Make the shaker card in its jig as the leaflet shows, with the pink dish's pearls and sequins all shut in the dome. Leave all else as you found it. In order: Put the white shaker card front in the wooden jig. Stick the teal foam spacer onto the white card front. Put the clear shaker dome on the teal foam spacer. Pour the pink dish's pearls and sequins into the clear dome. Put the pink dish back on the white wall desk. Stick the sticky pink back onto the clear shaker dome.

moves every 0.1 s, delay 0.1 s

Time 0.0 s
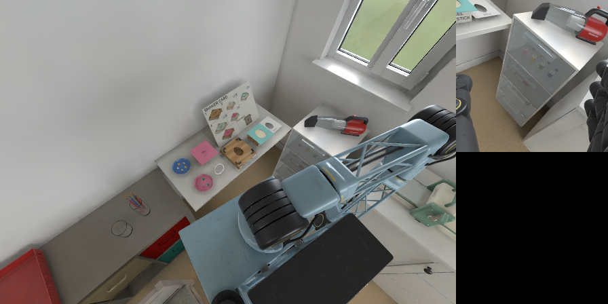C557 R616727353523541588595471489152t500408676i530590678m500590678r470590678e641597329

hold
R497501509499501500500t500503500i500497500m500497500r500497500
R492502523497503501500t500504502i500498501m500498501r500498501
R486503536495505502500t500515506i500492503m500492503r500492503
R482505544494506503500t500502500i500498500m500498500r500498500
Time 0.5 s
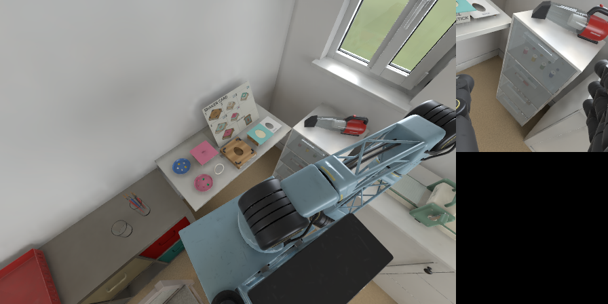C557 R613728362525545586595473486152t500412678i530587679m500587679r470587679e638595336

R481505547494507503500t500504501i500498500m500498500r500498500
R480505548494507503500t500513503i500494502m500494502r500494502
R479506548494507504500t500495498i500502499m500502499r500502499
R479506548494507504500t500496498i500502499m500502499r500502499
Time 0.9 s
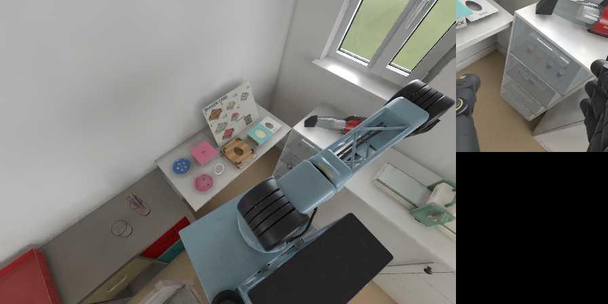C557 R605731383532553578595476478138t500421680i530582681m500582681r470582681e628590350

R480505548493507504500t500505500i500497500m500497500r500497500
R481505548493507503500t500495497i500502499m500502499r500502499
R481506549494507503500t500501500i500499500m500499500r500499500
R481506549494507504500t500493497i500503498m500503498r500503498
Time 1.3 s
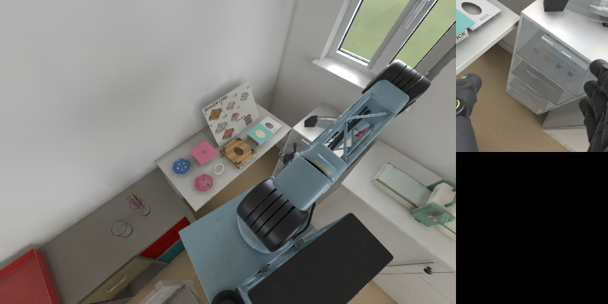C557 R598733402536561571593478471142t500418678i530583679m500583679r470583679e619586361

R482506549494507505500
R483506549494507505500i500502499m500502499r500502499
R484506550494507504500
R485506550494507504500e472495520
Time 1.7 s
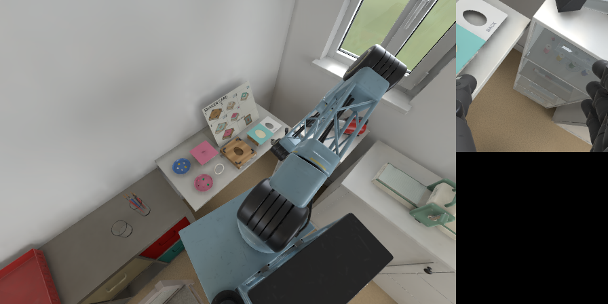C557 R591736423539569561591482463149t500413676i530585678m500585678r470585678e606582372

R485507550495507505500
R486507550495507505500
R486507550495507505500
R486508550495507505500
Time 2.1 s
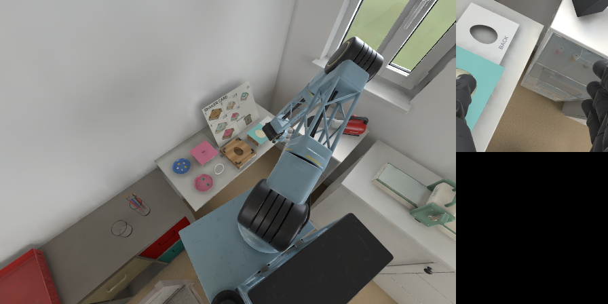C557 R584740446540576552588486454150t500413676i530586678m500586678r470586678e594581381

R488509549495507505500e472509519
R489510550495507505500e472513519
R489512548495507505500e474518518
R489514546496506505500
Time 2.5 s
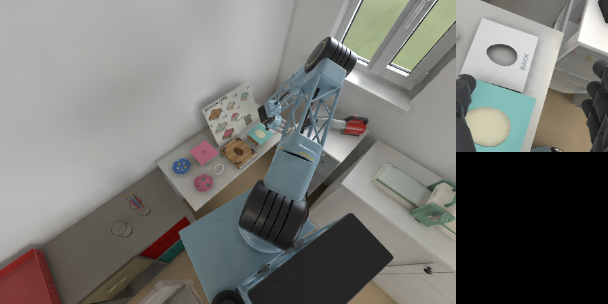C557 R578745470538583540582489444150t500413676i530586678m500586678r470586678e578587392

R492516538497505504500
R496517526498505504500
R498513514
R500506504500501501500
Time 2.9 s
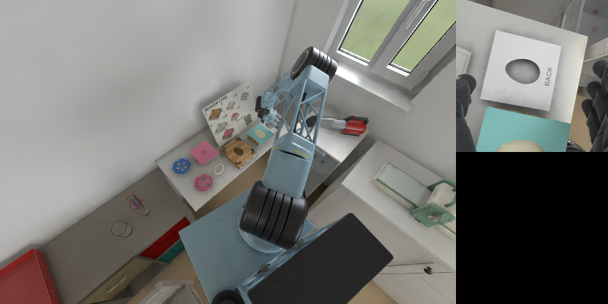C557 R576751482536586535579491439150t500413676i530586678m500586678r470586678e573596396

R500501500500500500500
hold
hold
R502503503
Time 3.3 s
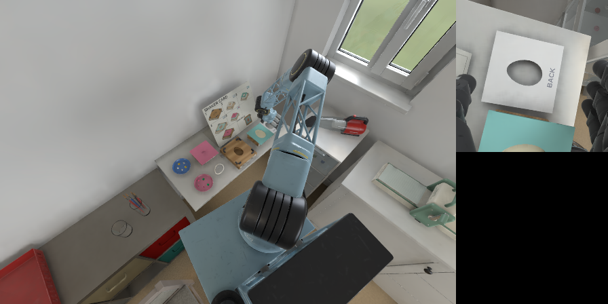C557 R576752483536587535579491439150t500413676i530586678m500586678r470586678e573598397

R504508508
R506515514
R508520517
R507521516500499500500
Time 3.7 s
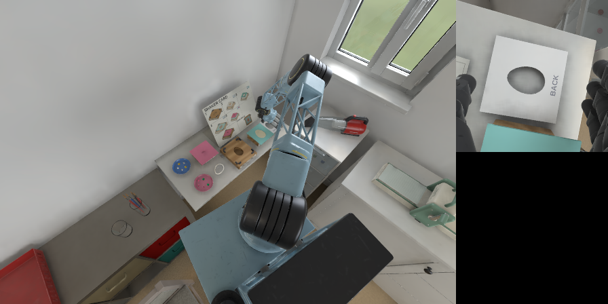C557 R579758488536587534579491439150t500413676i530586678m500586678r470586678e573606398

R505520511
R503517506
R501514502
R500511500
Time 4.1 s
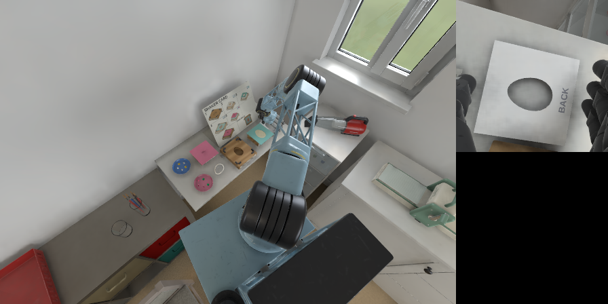C557 R580766492536587534580491440150t500413676i530586678m500586678r470586678e572615399

R500511499
R500507500
hold
hold
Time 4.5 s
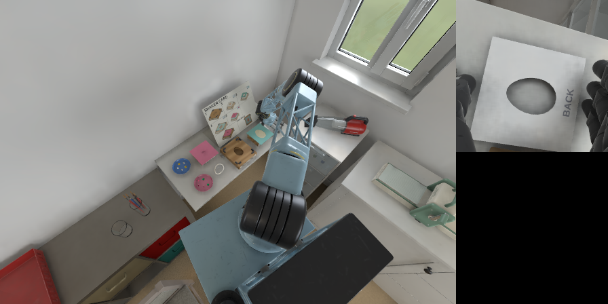C557 R580769492536587535580491440150t500413676i530586678m500586678r470586678e571617399

R500500500t500501500
Rt500504500i500496500m500496500r500496500
Rt500508500i500492500m500492500r500492500
Rt500511500i500490500m500490500r500490500
Rt500511500i500490500m500490500r500490500
Rt500509500i500490500m500490500r500490500
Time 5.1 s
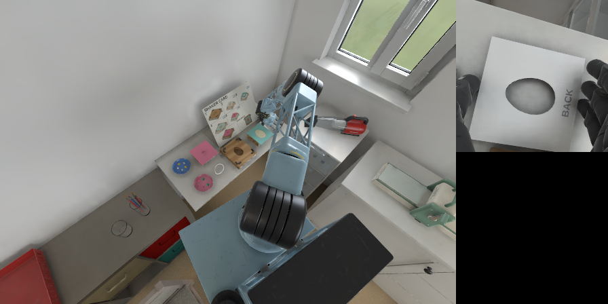C557 R580769492536587535580492440133t500420676i530577678m500577678r470577678e571617399

Rt500495500i500489500m500489500r500501500
Ri500489500m500489500r500501501
Rt500497501i500496500m500496500r500497501
Rt500507501i500502500m500501500r500495501
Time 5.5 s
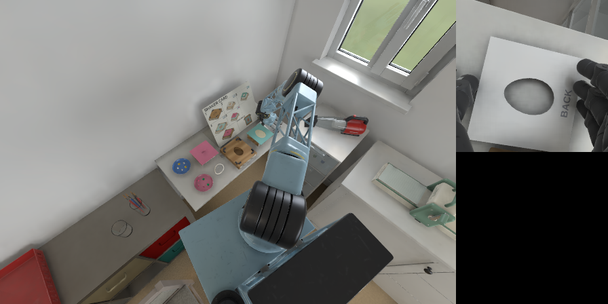C557 R580769492536587535580491440126t500416675i530564678m500565678r470578678e571617399

Rt500510501i500502500m500500501r500493500
Rt500510501m500499500r500494500
Rt500507501i500499500m500497500
hold
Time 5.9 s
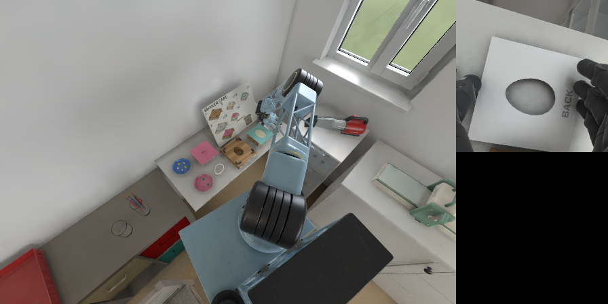C557 R580769492536587535580491440122t500421676i530566678m500566678r470577677e571618399

Rm500498500
hold
R504493502
R509480505500499500500
R512467506500498500500
R511458504500497500500
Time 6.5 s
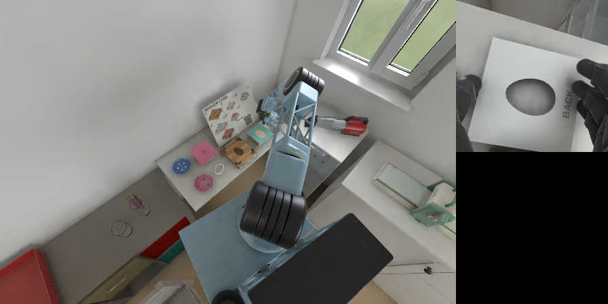C557 R582765493536586535580491441120t500421676i530565678m500564678r470577677e572615399

R498461494500496501500
R479470481500496500500
R465481471500497500500e493467497
R459489469500498500500e490475499
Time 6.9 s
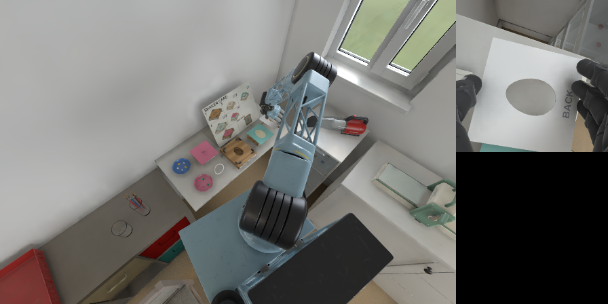C557 R580749490534586537583491445120t500421676i530565678m500564678r470577677e574598396

R459495468499499500500e488483501
R457498469499499500500
R456501469
R457501469
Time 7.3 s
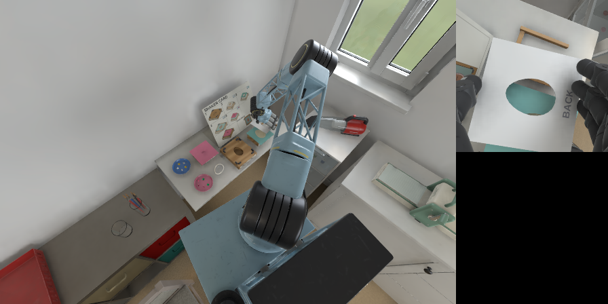C557 R560746475533586538585491447120t500421676i530565678m500564678r470577677e568588396

R459502468499501500500e485497504
R459504468499502500500e485501505
R460506467500503500500e483503506
R462508465500503500500e480506507
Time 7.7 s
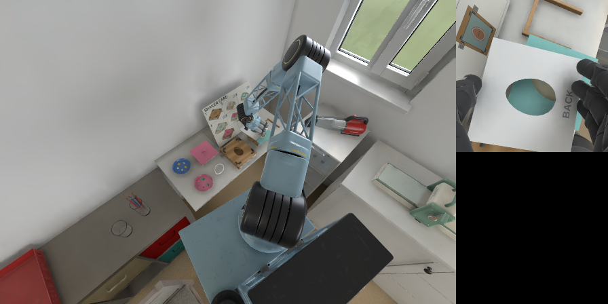C557 R544747463533587538584491446120t500421676i530565678m500564678r470577677e563587398

R465510463500504500500e481509507
R468511461499504500500e482512507
R471512461499504500500e485513506
R473514461500504500500e483517507
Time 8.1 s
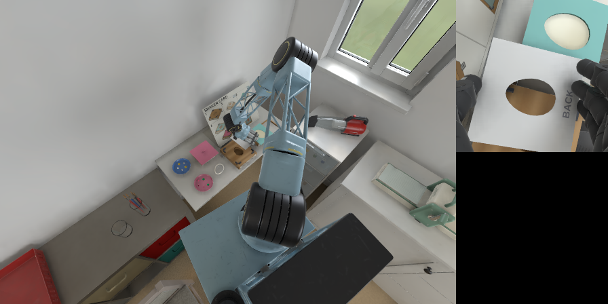C557 R528751447535587536581492441120t500421676i530565678m500564678r470577677e555591401

R478513465500503500500e485516506
R483510473499502500500e489513504
R490507483
R496503493500501500500
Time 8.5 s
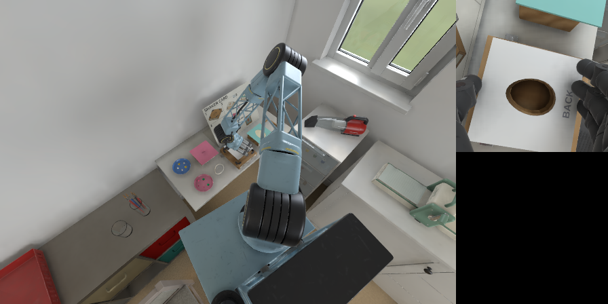C557 R518757431537587534578491438120t500421676i530565678m500564678r470577677e549597403

hold
hold
hold
R503502502501499498500
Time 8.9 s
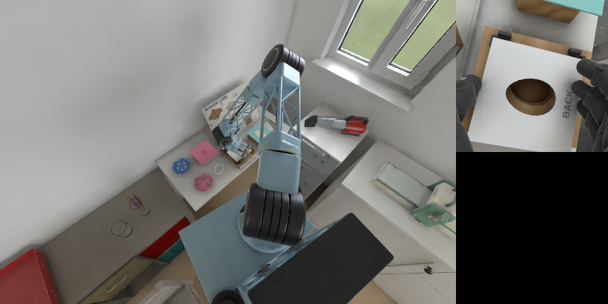C557 R517757430537587534577492437120t500421676i530565678m500564678r470577677e549597404

R505505504502499497500
R504507503
R503508501501500499500
R502508501
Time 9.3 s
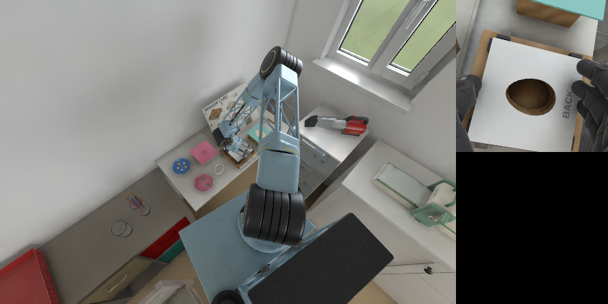C557 R519760432539585536578490438120t500421676i530565678m500564678r470577677e547600404

R501507501
R500504500
hold
hold
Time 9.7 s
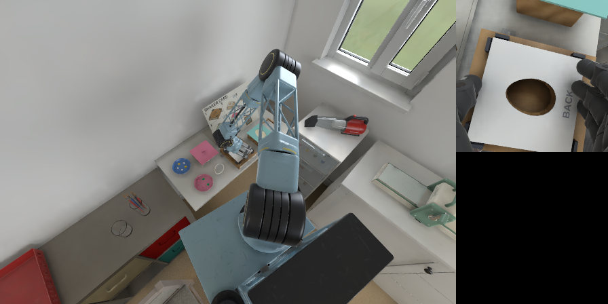C557 R519762432539584537578491438120t500421676i530565678m500564678r470577677e547602405

R500500500500500500500
hold
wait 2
Rt500504501m500501500r500493502
R500500500t500501500m500501500r500497501
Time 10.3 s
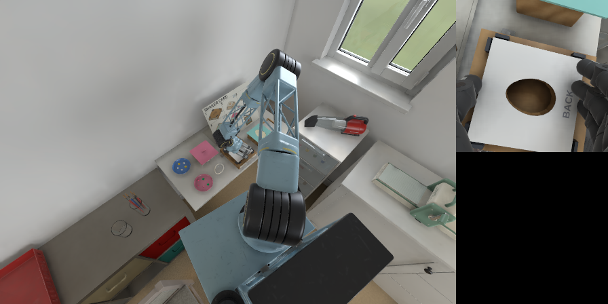C557 R519762432539584537578492438120t500421676i530565678m500564678r470577677e547602405

Rt500499500m500501500r500501500
Ri500501500
Rt500499500i500502500m500501500r500501500
Rt500499500m500502500r500501500
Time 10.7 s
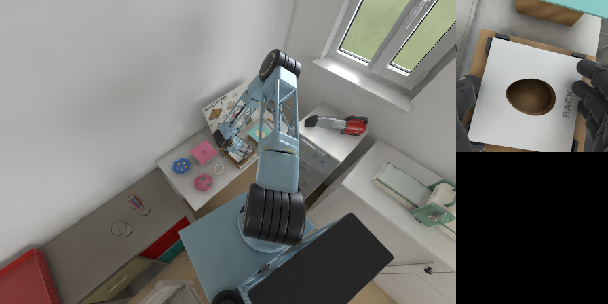C557 R519762432539584537578491438122t500419675i530565678m500565678r470578677e547602404

Rt500498500i500503500m500503500r500502500
Rt500495500i500508500m500508500r500505500
Rt500494500i500514500m500514500r500507501
Rt500495500i500514500m500514500r500506501
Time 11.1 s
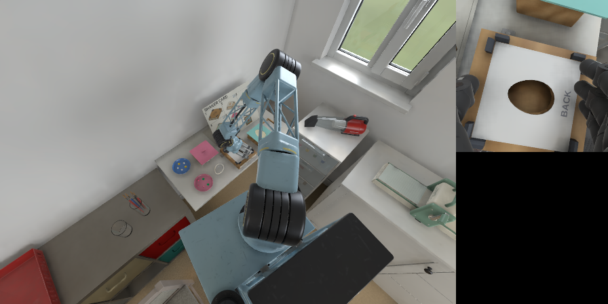C557 R519762432539584537578491438131t500416675i530571678m500570678r470583677e547602405

Rt500498501m500510500r500502501
Rt500501501r500498501
Rr500497501
Rr500497500
Rt500501500
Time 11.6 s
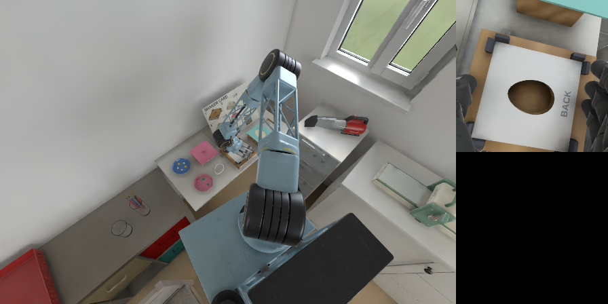C557 R519762432539584537578491438145t500414676i530583678m500583678r470584678e547602405

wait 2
R501490500500497499500t500498500i500502500m500502500r500502500
R502481500501493498500
R504478501502488497500
R507480502503485497500
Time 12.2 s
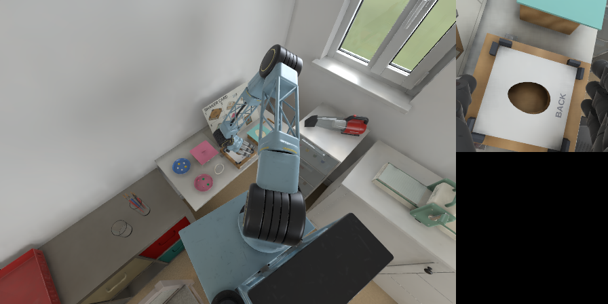C557 R520756432538583540582490443149t500413676i530585678m500585678r470585678e547598404

R510482506504483498500
R512485508504483498500
R514488508504483498500
R515489509505483498500
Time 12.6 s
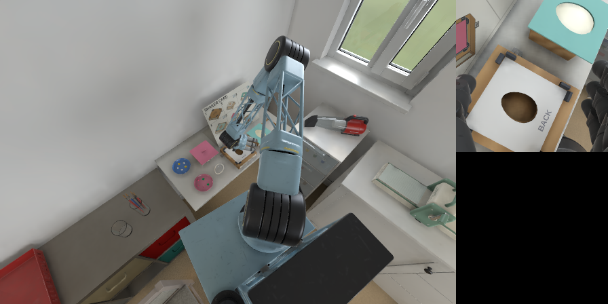C557 R524749435529579553593489465149t500413676i530585678m500585678r470585678e550589402

R517491510505483498500
R518492511505483499500e528495492
R518493511505483499500e532497491
R519494511505483499500
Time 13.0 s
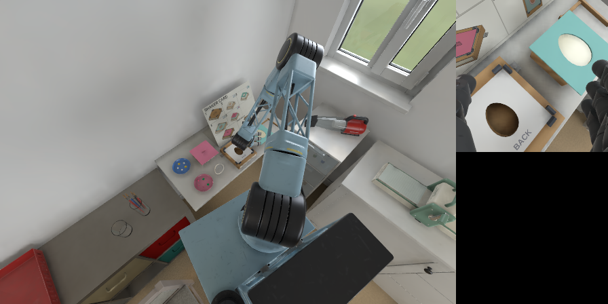C557 R531745440516575564599488490149t500413676i530585678m500585678r470585678e559586399

R518496512505482500500
R518496512505482500500
R519497512505483501500
R520497512505483501500
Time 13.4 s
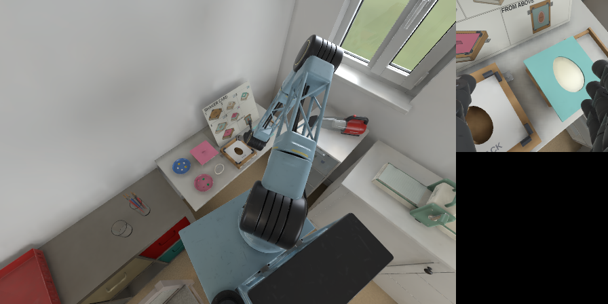C557 R539743445499570571598486515149t500413676i530585678m500585678r470585678e572585394

R520498512505483501500
R519498513505483502500
R519499513505482503500
R520499513505482503500
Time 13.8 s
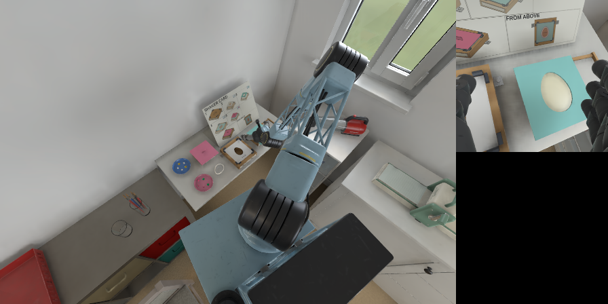C557 R547742450479565573591486539149t500413676i530585678m500585678r470585678e588587387

R519500512505484502500
R517500512504485502500e545520470
R516501512504486503500e540521472
R517502511504487503500e523517484
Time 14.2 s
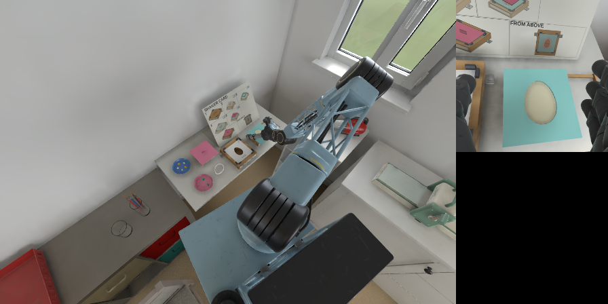C557 R555742455458559569578484561149t500413676i530585678m500585678r470585678e610595373

R514503510503487502500e509513495
R508506508502489502500
R506506504502492502500
R504504501501496501500
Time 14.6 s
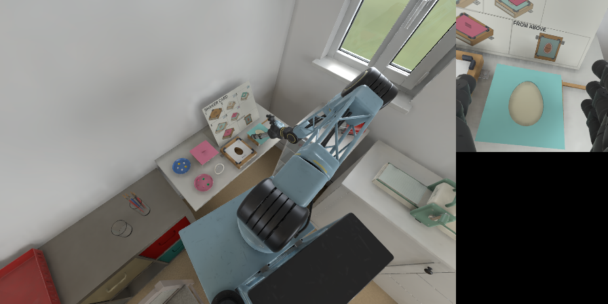C557 R559744458447556564568484571149t500413676i530585678m500585678r470585678e613599371

hold
hold
hold
R497507502
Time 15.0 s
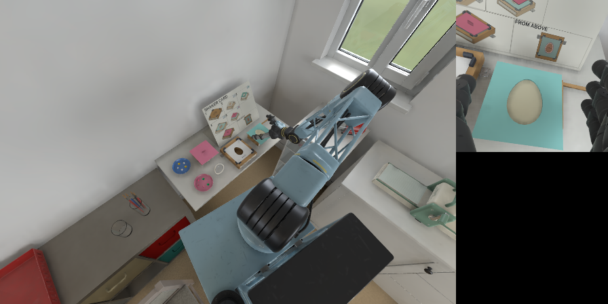C557 R560745458445555563567484573149t500413676i530585678m500585678r470585678e613601372

R494514504
R494518503e500518503
R497517502
R500514500
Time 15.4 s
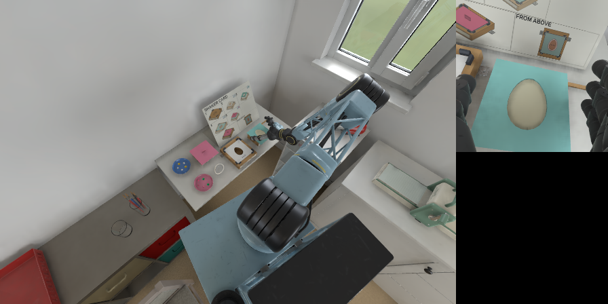C557 R558751460445555563567484573149t500413676i530585678m500585678r470585678e612606373

R499512499
R500510500
R500509500
hold
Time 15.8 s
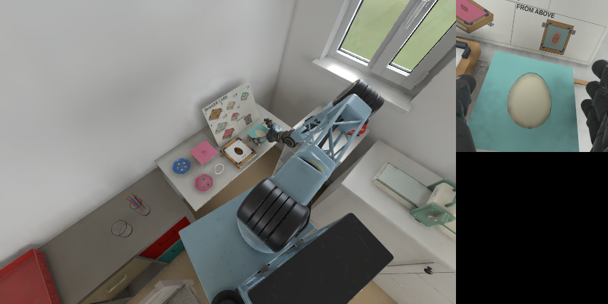C557 R558756460445555563567484573149t500413676i530585678m500585678r470585678e612612374

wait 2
R500500500
Rt500502500i500499500m500499500r500498500
Rt500505500i500495500m500495500r500494500
Rt500508500i500492500m500492500r500491500
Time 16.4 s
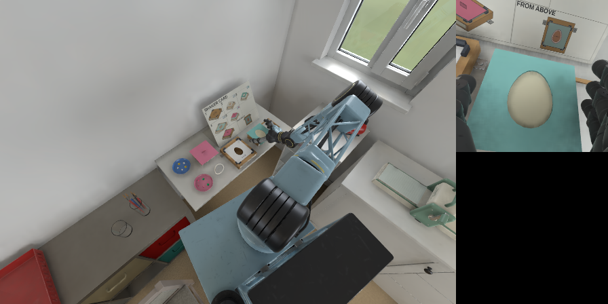C557 R558757460445555563567484573147t500414676i530584678m500584678r470584678e612613374

Rt500510500i500490500m500490500r500490500
Rt500509500i500490500m500490500r500490500
Rt500504500i500489500m500489500r500501500
Rt500494500i500489500m500489500
